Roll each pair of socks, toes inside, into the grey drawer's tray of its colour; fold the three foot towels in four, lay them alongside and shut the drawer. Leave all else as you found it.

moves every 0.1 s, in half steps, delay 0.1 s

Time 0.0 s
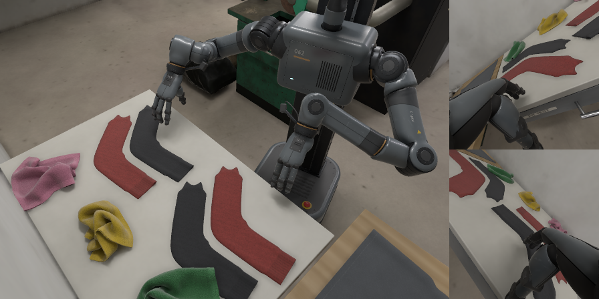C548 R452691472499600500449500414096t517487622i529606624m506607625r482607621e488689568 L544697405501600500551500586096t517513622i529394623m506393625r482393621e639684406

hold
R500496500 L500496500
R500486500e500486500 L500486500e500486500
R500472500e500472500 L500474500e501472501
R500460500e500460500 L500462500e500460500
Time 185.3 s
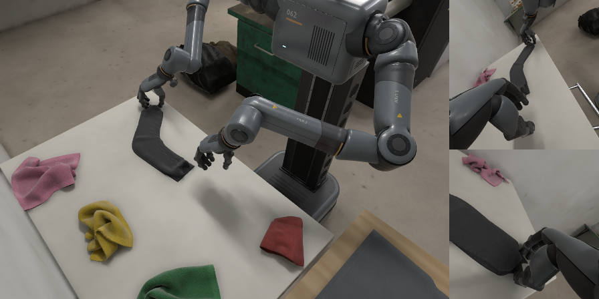C548 R428702494496600500400496499035t517522623i526573625m506572625r485571621e480623576 L493686405509599495587490451035t517478624i526427625m506428624r485427621e596645381

Rt503533489i499484496m500491497
Rt502523492m500493498r500498500
Rt501507499i500495500m500496500r500497500
Rt500497503i500499501m500498501r500496500
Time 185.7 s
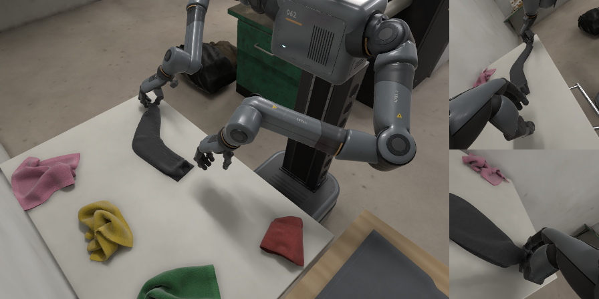C548 R428703494496600500400496499002t518545617i525562622m506565622r486567621e480623576 L493686405509599495587490451035t517478624i526427625m506428624r485427621e596645381

Rt500496503i500500501m500499501
Rt499491503i500502501m500501501r500501500
Rt499486503i500505501m500504501r500503500
Rt499486503i501506502m500504501r500504500
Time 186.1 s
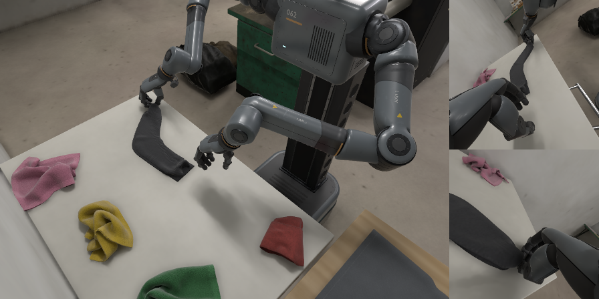C548 R428703494496600500400496499008t518539621i525561623m506564624r486564621e480623576 L493686405509599495587490451035t517478624i526427625m506428624r485427621e596645381

Rt499488503i501507502
Rt499489502
Rt499495501i500500501m500498500r500498500
Rt500503499i500497499r501494500
Rt501511498i499493498m500497499
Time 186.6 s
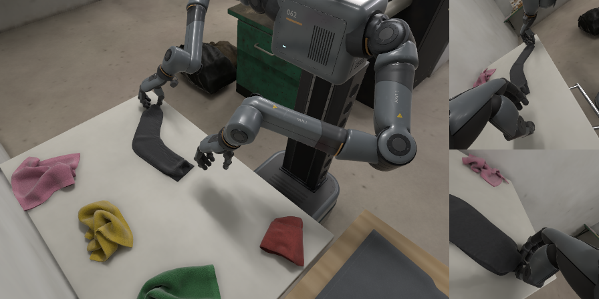C548 R428702494496600500400496499022t517529623i525568625m506567625r486567621e480623576 L493686405509599495587490451035t517478624i526427625m506428624r485427621e596645381

Rt502519495i499489497m500496498
hold
Rt502519492i499489496m500494498r500499500
Rt502516493i499490497m500494499r500498500
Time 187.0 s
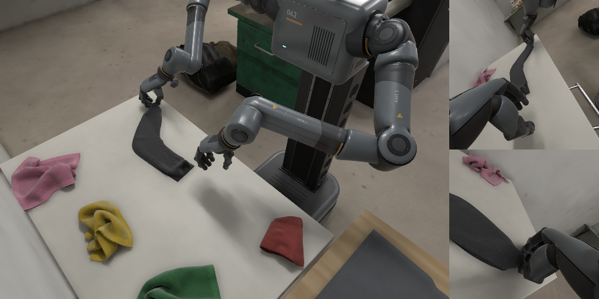C548 R428703494496600500400496499003t518542620i525560623m506563623r486562621e480623576 L493686405509599495587490451035t517478624i526427625m506428624r485427621e596645381

Rt502519491i499488496m500494498
Rt502520491i499487496m500494498r500498500
Ri499486495m500493498r500498500
Rt503521490r500498500
Ri499485495m500492498r500497500
Rt503522489m500492497
hold
Rt503523489i499484494m500492497r500499500
hold
Rr500499500
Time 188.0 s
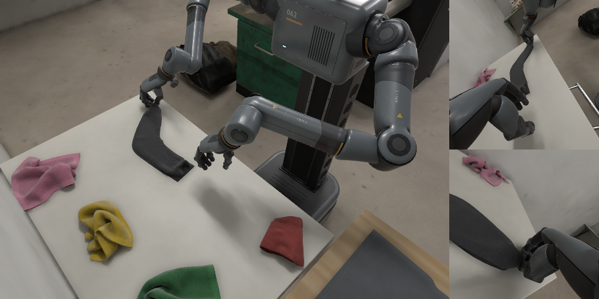C548 R428702494496600500400496499001t518542621i525559624m506560624r487556621e480623576 L493686405509599495587490451035t517478624i526427625m506428624r485427621e596645381

Rt503524489m500491497
Rr500499500
Ri499483493m500491496
Rt503525488r500499500
Rm500490496
R499500499504500499500
R499490496510500499500r500499500e487496487
R497478492518500499500i498482493
R499468487524500499500
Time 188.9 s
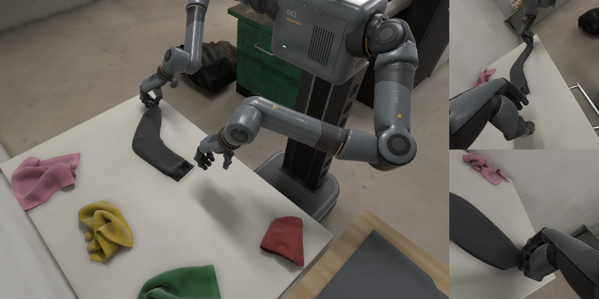C548 R428702494496600503400496499001t518543622i525560624m506560625r487554621e479623575 L493686405509599495587490451035t517478624i526427625m506428624r485427621e596645381

R500466483527500499500
R500466480530500499500
R499468479531502500500t503525487i498481492
R499470473530500501500
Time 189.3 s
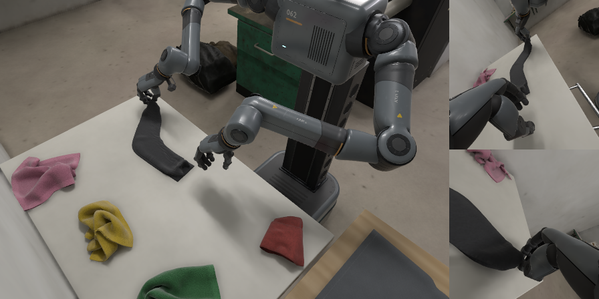C548 R428695491497597523400498499001t518542622i525560624m506559625r487554621e474627568 L493686405509599495587490451035t517478624i526427625m506428624r485427621e596645381

R499474467527500501500
R500476460528500500500
R500480458528500500500
R499486456525500500500
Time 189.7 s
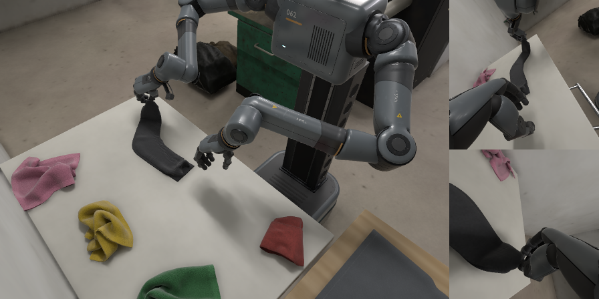C548 R428689486498590543400498499001t518542622i525560624m506559625r487554621e468635555 L493686405509599495587490451035t517478624i526427625m506428624r485427621e596645381

R500494455523500500500e479514425
R500500452521500501500e470482422
R500504452521500501500e465452417
R499506453520500500500e469444415
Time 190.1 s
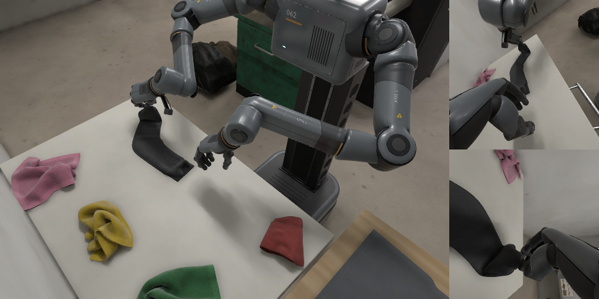C548 R428687476498581559400498499001t518542622i525560624m506560625r487554621e463637538 L493686405509599495587490451035t517478624i526427625m506428624r485427621e596645381

R499508453517500500500e480458418
R499510456514500500500e491476426
R499514459510500501500e500494438
R499520462506500500500e506510449
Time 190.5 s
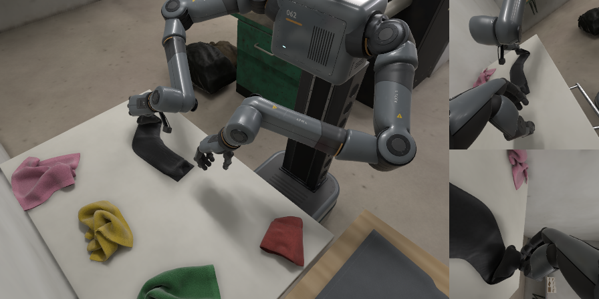C548 R428688466498572569400498499001t518542622i525560624m506560625r487554621e458628521 L493686405509599495587490451035t517478624i526427625m506428624r485427621e596645381

R501528465504500499500e508514455
R503534466503500500500e511520455
R500534469501500501500
R500530477501498501500
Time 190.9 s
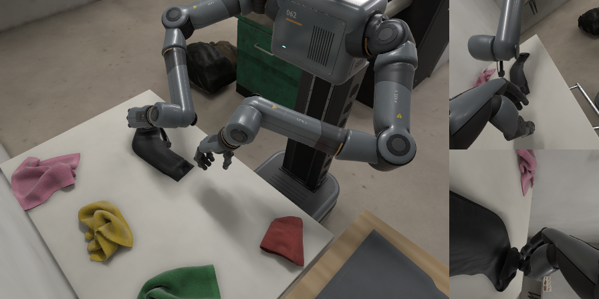C548 R428694458498569572400498500001t518542622i525559624m506560625r487554621e460631510 L493686405509599495587490451035t517478624i526427625m506428624r485427621e596645381

R500520486
R500510494500500500500
R501502499
hold
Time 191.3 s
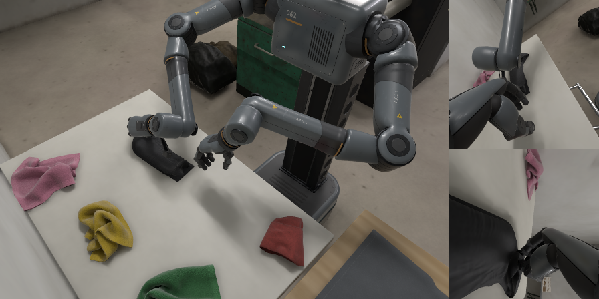C548 R428698455498568573400497499001t518542622i525559624m506560625r487554621e462634505 L493686405509599495587490451035t517478624i526427625m506428624r485427621e596645381

hold
R500502497
R499502493t502521490i499484494m500491496
R499502490t502516493i499487495m500493497
R501502490t501514494i499488496
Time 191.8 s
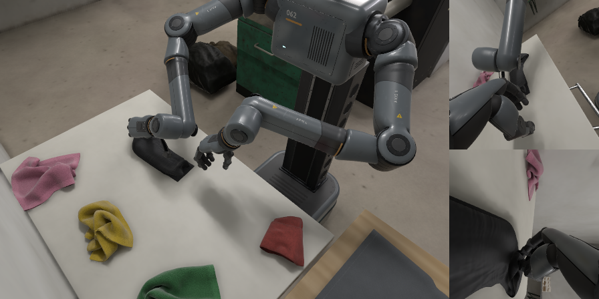C548 R428698454498568573400497500001t518542622i525560625m506560625r487554621e462634504 L493686405509599495587490451035t517478624i526427625m506428624r485427621e596645381

R501502493t501509497i499491497m500495498r500501500
Rt500499500i500497499m500499499r500505500
R500500497t499489502i500503500m500504500r499509500
Rt499491502i500501500m500502500r499506500
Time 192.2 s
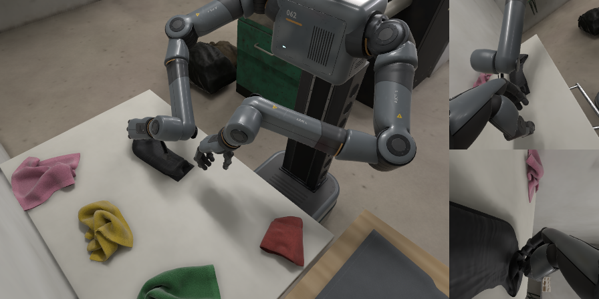C548 R428699453498568573400497500002t518541622i525560625m506559625r487555621e463634503 L493686405509599495587490451035t517478624i526427625m506428624r485427621e596645381

R500500497t499485501i501508500m500507500r499509500
R500502497t500494500i500504500m500501500r500502500
R500500497t500493500i501509500m500506500r499507500
R500500497t500499500i500502500m500502500r500502500
